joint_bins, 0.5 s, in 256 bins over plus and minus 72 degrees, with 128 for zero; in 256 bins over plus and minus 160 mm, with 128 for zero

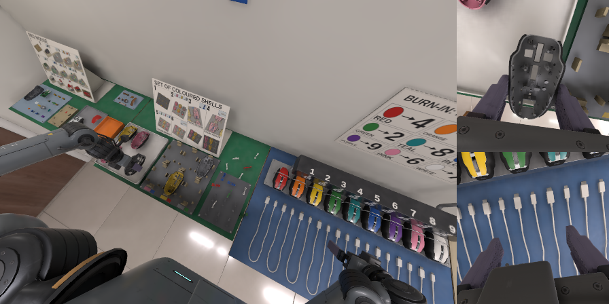R joints -16 -8 28 139 38 -106 -64, 295 -403 147, 34 0 -94, 0 -100 0, 94. L joints 85 102 -118 110 -58 -10 -83, 237 556 80, 0 1 -100, 3 -100 -1, 65. Torso joints 504. Base. Head 25 66. Camera 214 25 794, 37 17 -91, 42 -91 0

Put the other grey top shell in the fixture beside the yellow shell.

128 128 128 128 128 128 128 255 120 110 129 159 128 107 170 167 128 128 128 128 128 128
